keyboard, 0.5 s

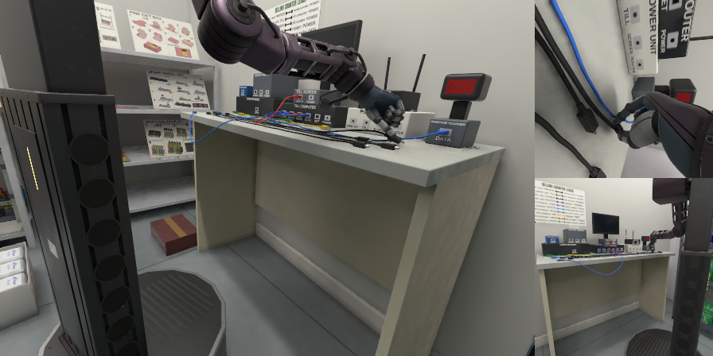R 292 65 570, 37 77 -52, 82 0 57, 0, tips 7 35 103, 23 46 105, 6 37 58, -8 34 52, -17 33 47. Base. Camera 939, 2 31 95, 100 -6 0

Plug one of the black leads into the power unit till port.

> a21 r42 w28 q18 l2 index 0 1 0 middle 0 0 -4 ring -1 0 -2 little 0 0 -2
